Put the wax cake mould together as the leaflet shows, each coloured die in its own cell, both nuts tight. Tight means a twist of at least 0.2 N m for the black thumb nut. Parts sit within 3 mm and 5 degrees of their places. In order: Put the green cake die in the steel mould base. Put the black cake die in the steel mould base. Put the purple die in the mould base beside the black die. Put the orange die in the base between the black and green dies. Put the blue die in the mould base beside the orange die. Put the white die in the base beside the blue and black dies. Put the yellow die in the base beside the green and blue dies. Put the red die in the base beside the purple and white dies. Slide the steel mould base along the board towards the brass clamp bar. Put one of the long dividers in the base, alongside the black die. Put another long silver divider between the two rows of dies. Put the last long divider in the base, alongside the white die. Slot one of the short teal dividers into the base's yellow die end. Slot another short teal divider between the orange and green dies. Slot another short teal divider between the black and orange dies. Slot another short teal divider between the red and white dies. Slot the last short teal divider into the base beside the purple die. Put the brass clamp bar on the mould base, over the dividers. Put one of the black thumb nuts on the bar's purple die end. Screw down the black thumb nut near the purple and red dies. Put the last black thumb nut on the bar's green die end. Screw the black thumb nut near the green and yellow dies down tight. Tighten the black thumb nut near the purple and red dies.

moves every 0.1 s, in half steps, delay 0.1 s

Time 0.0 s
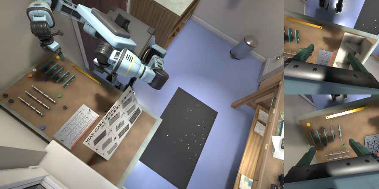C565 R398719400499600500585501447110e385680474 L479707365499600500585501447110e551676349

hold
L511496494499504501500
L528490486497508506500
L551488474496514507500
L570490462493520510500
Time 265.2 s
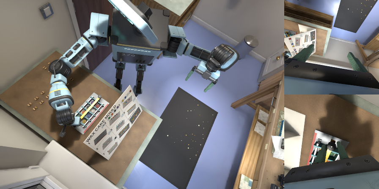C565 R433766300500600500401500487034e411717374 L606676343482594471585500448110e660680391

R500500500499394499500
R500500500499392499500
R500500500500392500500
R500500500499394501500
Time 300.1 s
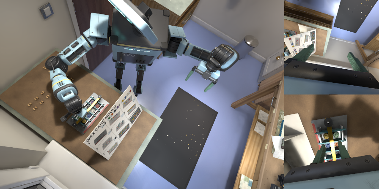C565 R443758316500600499408500540040e404718380 L606676343482594471585500448110e660680391

R525500538501416499500
R526500540500416500500
R526500540500416500500
R525500538500416500500
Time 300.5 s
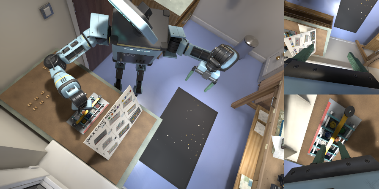C565 R449758324500600500403500477040e402718383 L606676343482594471585500448110e660680391

R525500538500418500500
R525500538501418499500
R525500538501416499500
R525500538500416500500
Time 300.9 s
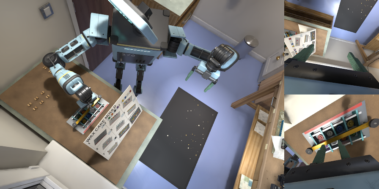C565 R455758333500600500435500424040e400717385 L606676343482594471585500448110e660680391

R525500538500416500500
R526500537500416500500
R527500538501416499500
R526500540501416499500e496492502
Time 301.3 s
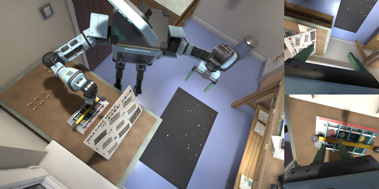C565 R460758341500600500494500400040e399717386 L606676343482594471585500448110e660680391

R525502538500418500500
R523504537500420500500
R523506534501426499500
R517506526501442499500
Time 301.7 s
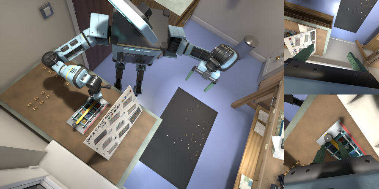C565 R466759350500600500553500415040e399716386 L606676343482594471585500448110e660680391

R511508518500460500500
R506506508500480500500
hold
R500500500
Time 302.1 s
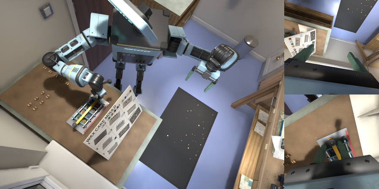C565 R468760353500600500572500431040e399717386 L606676343482594471585500448110e660680391

hold
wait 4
R500516500500496500500
R501530499500494500500
R501532499500496500500
